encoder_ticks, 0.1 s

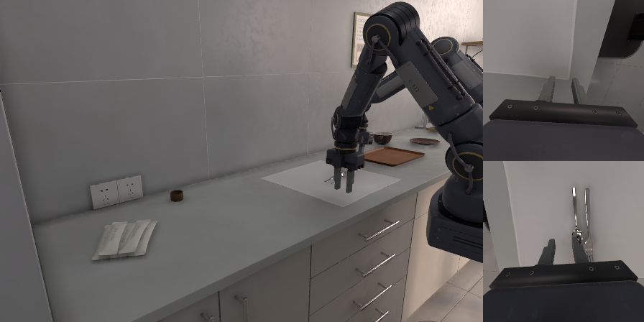R joints 0 44 13 90 -26 52 -65, 514 -112 77, -1 15 -99, 100 3 0, 32. L joints -6 34 6 113 -35 43 -55, 415 144 61, 0 0 -100, -100 9 0, 32. Torso joints 494. Base. Camera -66 1044 430, 70 -66 -27, -69 -72 -3
2048,2548,2195,3075,1756,2635,1307,32,1983,2438,2121,3333,1644,2535,1419,32,494,0,0,2048

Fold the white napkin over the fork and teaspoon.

2062,2482,2166,3187,1733,2593,1334,32,1983,2439,2121,3332,1644,2535,1419,32,494,0,0,2048
